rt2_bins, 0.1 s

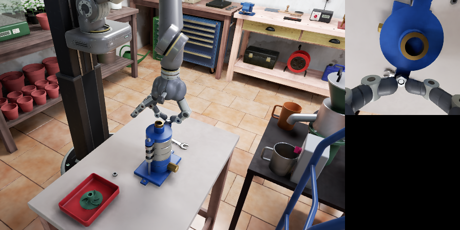R 594 -296 184, 0 0 -100, -100 -10 0, 9, tips 0 -19 157, 30 120 161, 0 14 159, -30 121 161. Camera 889 -949 713, -32 75 -58, 90 42 5

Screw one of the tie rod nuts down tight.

0 128 128 128 128 128 87 255 128 128 128 128 127 129 128 127 128 128 126 129
